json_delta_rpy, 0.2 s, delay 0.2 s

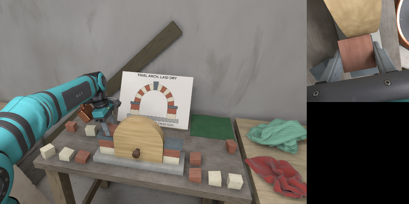R 503 -136 151, -6 -22 -97, -96 27 0, 50. Base. Camera -253 -265 696, 88 -7 -48, -7 -100 2

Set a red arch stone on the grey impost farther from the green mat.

{"arm": {"position": {"x": -0.3, "y": -1.0, "z": -0.6}, "grip": 0.37}}
